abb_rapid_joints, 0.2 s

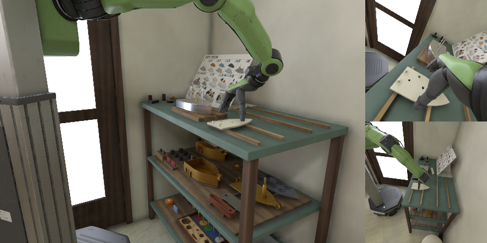R joints -60 98 61 66 61, 310 -549 852, -6 16 -99, 64 77 8, 96, tips 15 -10 124, 21 103 125, 4 104 125, -12 104 122. Torso joints 679. Base. Camera -547 -669 1050, 91 33 -26, 34 -94 -1
MoveAbsJ [-59.5,98.4,60.6,65.8,60.6], vmax, fine, tool0;
g_MoveTo 96.0;
Set_thumb [14.9,-9.8,123.6];
Set_index [20.7,103.2,125.1];
Set_middle [3.8,103.6,125.5];
Set_ring [-12.5,104.3,121.6];
Set_torso [678.9];
Set_base [0.0,0.0,0.0];

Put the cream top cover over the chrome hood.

MoveAbsJ [-59.7,98.3,61.1,64.6,60.4], vmax, fine, tool0;
Set_thumb [14.9,-9.9,123.6];
Set_index [20.6,103.2,125.3];
Set_middle [3.7,103.2,125.5];
